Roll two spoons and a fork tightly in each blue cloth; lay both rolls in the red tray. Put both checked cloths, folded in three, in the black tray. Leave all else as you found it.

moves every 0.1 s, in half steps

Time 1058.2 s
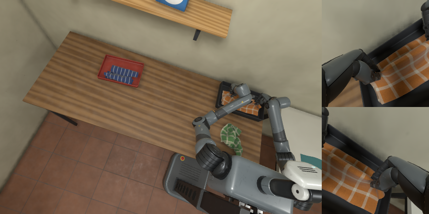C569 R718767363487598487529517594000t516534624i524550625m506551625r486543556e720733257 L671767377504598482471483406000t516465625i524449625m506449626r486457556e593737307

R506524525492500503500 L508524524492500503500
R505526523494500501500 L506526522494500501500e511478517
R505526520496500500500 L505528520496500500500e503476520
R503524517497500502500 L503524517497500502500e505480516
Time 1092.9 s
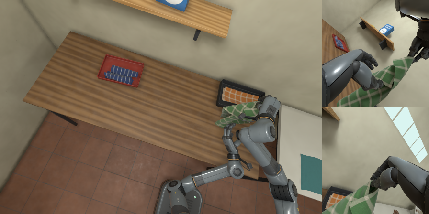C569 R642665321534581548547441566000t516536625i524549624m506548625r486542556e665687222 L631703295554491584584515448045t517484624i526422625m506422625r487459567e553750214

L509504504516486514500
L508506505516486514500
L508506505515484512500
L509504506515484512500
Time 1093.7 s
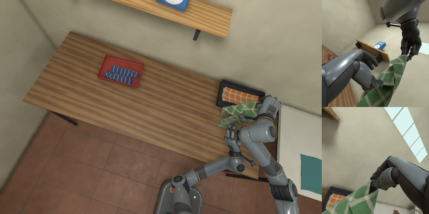C569 R642665321535581548547441566000t516536625i524549624m506548625r486542556e664687222 L634705298536479591587543475045t517484624i526422625m506422625r487459567e558746220

L510504505516486514500
L510506505515486512500
L509506506515484512500
L508506505514484515500
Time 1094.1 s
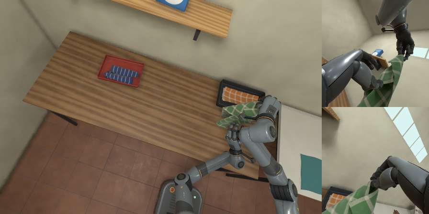C569 R642665321535581548547441566000t516536625i524549624m506548625r486542556e664687222 L636706299528472592584553490045t517484624i526422625m506422625r487459567e562743224

L508504505514486515500
L509506506516486514500
L509506506516486514500
L509506506515486512500
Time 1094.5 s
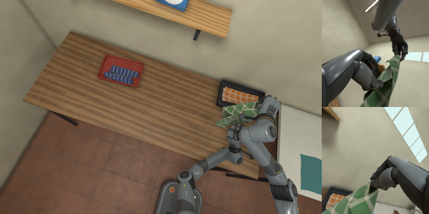C569 R642665321535581548547441566000t516536625i524549624m506548625r486542556e664687222 L637707300522464591578562506045t517484624i526422625m506422625r487459567e565740227

L508504505512486511500
L507502503511488510500
L504502502509492506500
L501502502505494504500
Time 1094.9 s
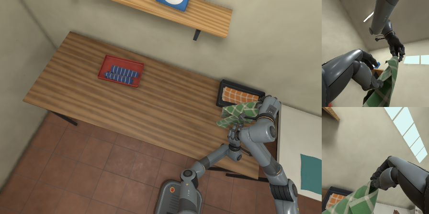C569 R642665321534581548547441566000t516536625i524549624m506548625r486542556e664687222 L638708301517458589574565516045t517484624i526422625m506422625r487459567e569737229

L501502502502498503500
hold
hold
hold
L502498503
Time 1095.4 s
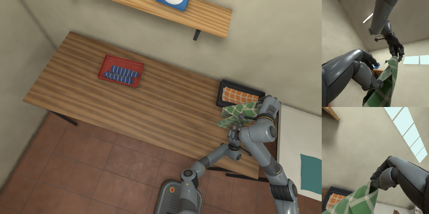C569 R642665321534581548547441566000t516536625i524549624m506548625r486542556e664687222 L638708301517458589573566517045t517484624i526422625m506422625r487459567e569737229

L504496510
L506496517
L506494522
L508494524
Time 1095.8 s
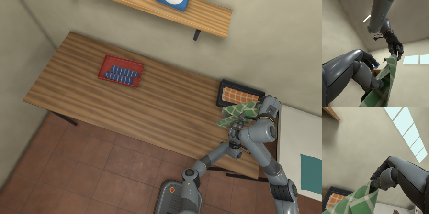C569 R642665321534581548547441566000t516536625i524549624m506548625r486542556e665687222 L639707304517458589573566518045t517484624i526422625m506422625r487459567e572735230

L509492523
L509488518
L507482515
L505478511
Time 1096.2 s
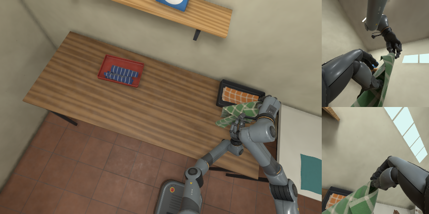C569 R642665321534581548547441566000t516536625i524549624m506548625r486542556e665687222 L641705309517458589573566517045t517484624i526422625m506422625r487459567e575732232

L504476507
L503478501
L501482497
L498486497
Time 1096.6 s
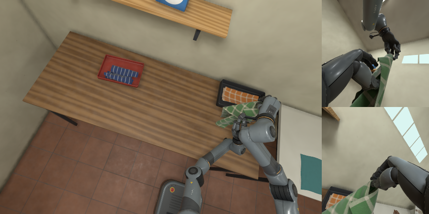C569 R642665321534581548547441566000t516536625i524549624m506548625r486542556e664687222 L642700309517458589573566517045t517484624i526422625m506422625r487459567e575731233

L498490497
hold
hold
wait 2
L502500499t500495500i500504500m500504500
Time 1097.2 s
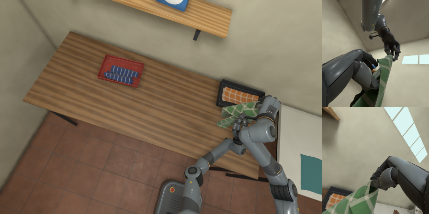C569 R642665321534581548547441566000t516536625i524549624m506548625r486542556e665687222 L642699309517458589573566517045t517484624i526422625m506422625r487459567e574731233

Lt500494500i499505500m500505500
L504502500t500494500i499506500m500505500
Lt500495500i499506500m500505500
L503502498t500496500i499506500m500505500
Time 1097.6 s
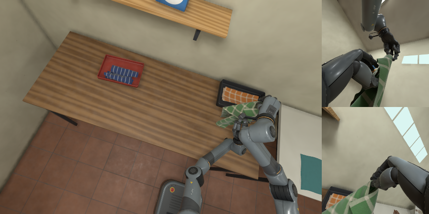C569 R642665321534581548547441566000t516536625i524549624m506548625r486542556e665687222 L642699309517458589573566517033t517478624i526429625m506428625r487459567e575731233

Lt500496500i499506500m500505500
L502502499t500496500i499506500m500505500
L503502501t500495500i499506500m500505500
L504500500i499506500m500505500
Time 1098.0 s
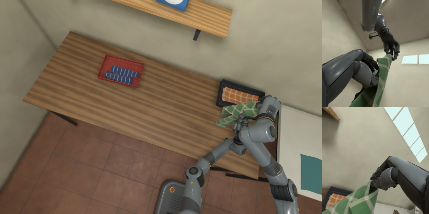C569 R642665321534581548547441566000t516536625i524549624m506548625r486542556e665687222 L643700309517458589573566517023t517474624i525435625m506433625r487459567e576730233

L504500500t500495500i499507500m500505500
L503502498t500495500i499507500m500505500
L502502499t500495500i499507500m500505500
L504502500t500495500i499507499m500505500
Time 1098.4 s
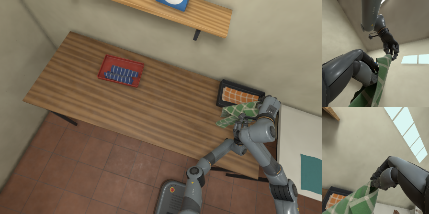C569 R642665321534581548547441566000t516536625i524549624m506548625r486542556e664687222 L644700309517458589573566518009t517467624i524444625m506440625r487459567e576730233

L506502501t500495500i499507499m500505500
L504504500t500495500i499506499m500505500
L503504501t500494500m500505500
Lt500493500m500505500
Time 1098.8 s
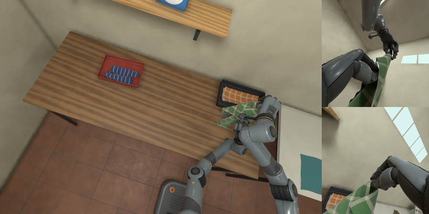C569 R642665321534581548547441566000t516536625i524549624m506548625r486542556e664687222 L645701309517458589573566517001t517464624i524449625m506445625r487459567e578730232

L500500500t500492499m500506500
Lt500494498i500503499m500502499
Lt501489497i499506498m500504498r500500499
Lt501485495i499508497m500505497r500500497
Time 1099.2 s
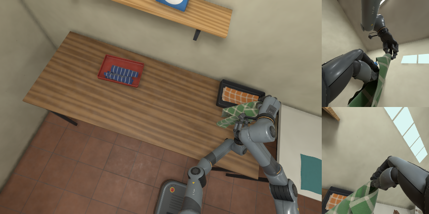C569 R642665321534581548547441566000t516536625i524549624m506548625r486542556e665687222 L645701309517458589573566517000t516463625i524449625m506449625r487459566e578730232

Lt502483495i499509497m500506497
Lr500500497
Lr500500497
hold
Lr500500497
Lr500500497
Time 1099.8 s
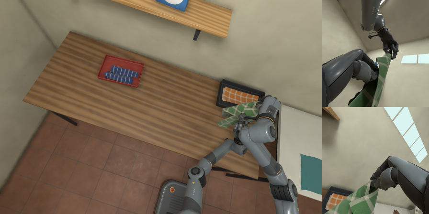C569 R642665321534581548547441566000t516536625i524549624m506548625r486542556e665687222 L645701309517458589573566517000t517462625i524448625m506449625r487459561e578730232

hold
Lr500499497
hold
L497498499498500501500
R502500496503498501500 L491496501496502505500r500499499
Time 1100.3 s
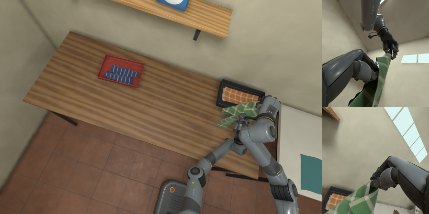C569 R642665321534581548547441566000t516536625i524549624m506548625r486542556e665687222 L644701309518459589572567517000t517462625i524448625m506449625r487458557e577730233

R505500492503496501500e523506495 L482496502494504509500
R508500490504492502500e532510494 L469492500490506514500
R510500489506490501500e534516493 L462490500484508517500
R511502488506490501500 L461490501484510519500
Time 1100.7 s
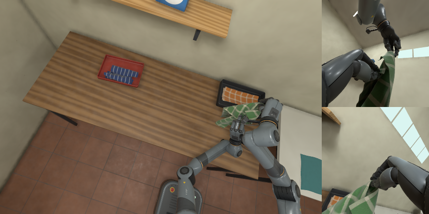C569 R644665320531580552544439566000t516536625i524549624m506548625r486542556e670690221 L639700310525468591566574508000t517462625i524448625m506449625r486458557e564735233

R511502488506490501500 L462488503486510518500
R511502488506490501500 L463486502486510518500
R514500489506490501500 L466482502486508518500
R513500487504490502500 L472480504486508518500
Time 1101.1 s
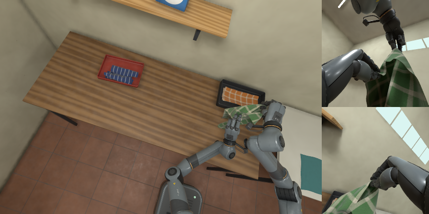C569 R647666317526577558539437567000t516536625i524549624m506548625r486542556e677694219 L631697311535485592554584493000t517462625i524448625m506449625r486458557e548738232

R511502488504490502500 L474476504486510518500e445492499
R511502488506490501500 L476474503484510517500e448490499
R513502490506490501500 L477472505483508518500
R511502488507490503500 L477472505484508519500
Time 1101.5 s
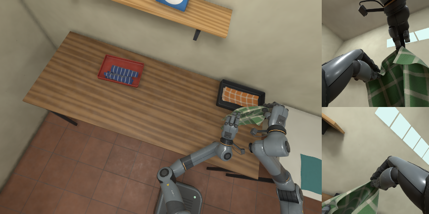C569 R649666315520575563535435567000t516536625i524549624m506548625r486542556e682699216 L626692312542502591541589479000t517462625i524448625m506449625r486458557e537736232

R511500488507490503500 L477472505486508518500
R511502488506490501500 L480470505486508518500
R513502490506490501500 L483470506484510519500
R513502490506490501500 L484470505484510519500
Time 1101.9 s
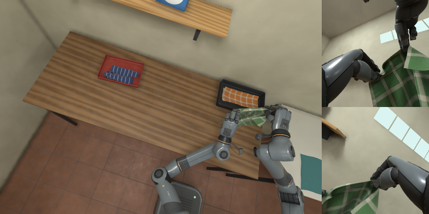C569 R651667313514573567531432567000t515536625i524549624m506548625r486542556e687703213 L622687313547519586526590466000t517462625i524448625m506449625r486458557e530733232

R513502490506490501500 L489470505486508518500
R511502488506490501500 L492468505484508517500
R513502487504490502500 L494468506483510518500
R514502489504490502500 L499466506484510519500
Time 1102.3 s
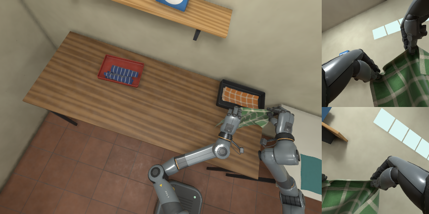C569 R653667311508571570527431567000t515536625i524549624m506548625r486542556e691707209 L620681314549533581513589456000t517462625i524448625m506449625r486458556e525727235

R511502488506488501500 L501466506484508519500e478438530
R511502488506490501500 L501468506484508519500
R513502490506490501500 L500468507484508519500
R513502490506490501500 L499468506484510519500
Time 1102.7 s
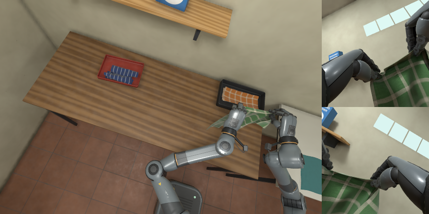C569 R655667309502568573522428566000t515536625i524549624m506548625r486542556e696710205 L620675316548549573498584445000t517462625i524448625m506449625r486458556e521714241

R511502488506490501500 L500468504483510518500
R510500489506490501500 L500472504484508517500
R509500492504492502500 L500478504488506515500
R508500495 L499484503492504510500
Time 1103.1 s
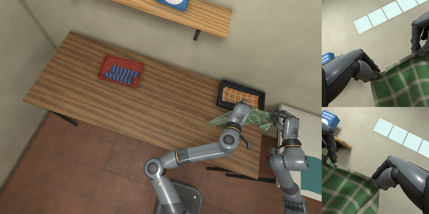C569 R657667306495565576519426564000t516536625i524549624m506548625r486542556e699713201 L620669317545563563483576437000t517461625i524448625m506449625r486458556e519701245

R505502497503498501500 L498490501494502506500
R502500499502498499500 L497494502
R500500500
hold
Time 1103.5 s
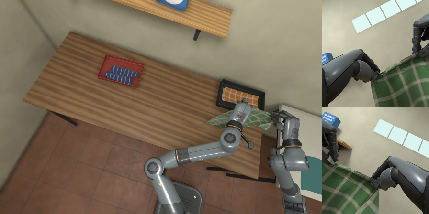C569 R658668306495564576518425564000t516536625i524549624m506548625r486542556e699714200 L620668317544565562481574436000t517461625i524448625m506449625r486458556e519699245

hold
hold
R502500499
hold
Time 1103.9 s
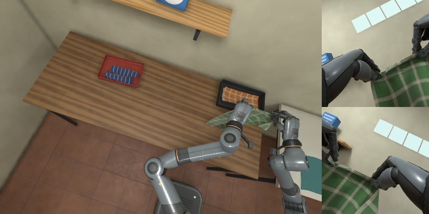C569 R658668306495564576518425564000t516536625i524549624m506548625r486542556e699714200 L620668317544565562481574436000t517461625i524448625m506449625r486458556e519699245

hold
hold
hold
hold
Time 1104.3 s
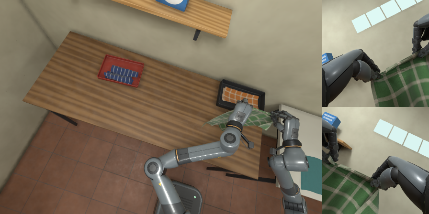C569 R658668306495564576518425564000t516536625i524549624m506548625r486542556e699714200 L620668317544565562481574436000t517461625i524448625m506449625r486458556e519699245

hold
hold
hold
hold
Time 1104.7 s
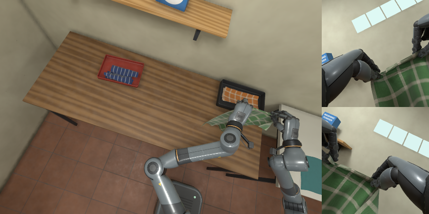C569 R658668306495564576518425564000t516536625i524549624m506548625r486542556e699714200 L620668317544565562481574436000t517461625i524448625m506449625r486458556e519699245

hold
hold
hold
hold
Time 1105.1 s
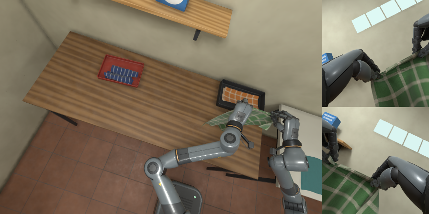C569 R658668306495564576518425564000t516536625i524549624m506548625r486542556e699714200 L620668317544565562481574436000t517461625i524448625m506449625r486458556e519699245

hold
hold
hold
hold
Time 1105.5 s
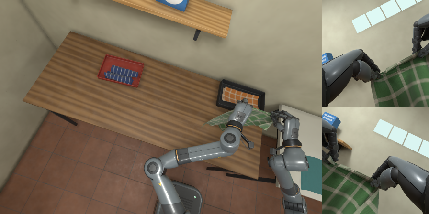C569 R658668306495564576518425564000t516536625i524549624m506548625r486542556e699714200 L620668317544565562481574436000t517461625i524448625m506449625r486458556e519699245

hold
hold
hold
hold
hold
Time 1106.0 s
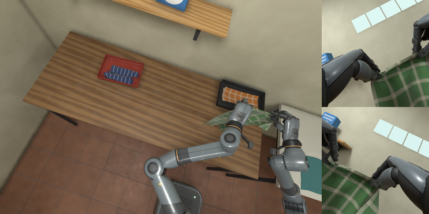C569 R658668306495564576518425564000t516536625i524549624m506548625r486542556e699714200 L620668317544565562481574436000t517461625i524448625m506449625r486458556e519699245

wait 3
R504500500t502514496i500495498m500496498
R508500497t502513497r500500501
R512500497499502498500t502512497i500496499m500497499r500500502
R516500495499504498500r500499503
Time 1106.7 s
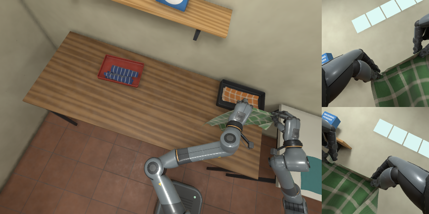C569 R659668306495565576518425564000t516536625i524550625m506549626r487542558e700714200 L620668317545565562481574436000t517461625i524448625m506450625r486458556e519699245

R518500496499504498500t501511497r500499503
R520500495498504497500r500499503e514494492
R520498495t501510497i500495498e514492492
R520498495501504497500r500500502e512496493
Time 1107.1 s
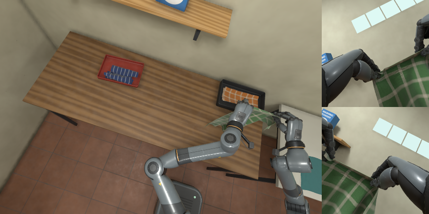C569 R661668305497565576518426564000t518536625i524552625m506549626r487541561e702713199 L621668317545565562481574436000t517461625i524448625m506449625r486458556e519699245

R521500496501504497500m500497498
R520500497499504498500
R517498497499504498500
R514498496
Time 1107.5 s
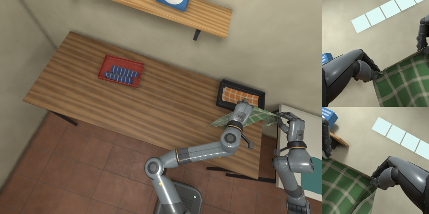C569 R664668305499565576518425564000t519537625i524553625m506549625r487541562e703713198 L621668317545565562481574436000t517461625i524448625m506449625r486458556e519699245

hold
Rr500499501
hold
hold
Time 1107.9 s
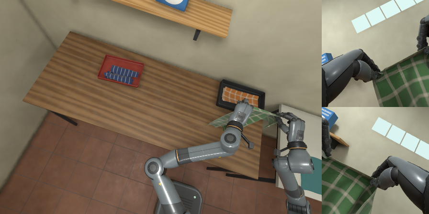C569 R664668304499565576518425564000t519537625i524553625m506549625r487540563e703713198 L621668317545565562481574436000t517461625i524448625m506449625r486458556e519699245

hold
hold
hold
hold
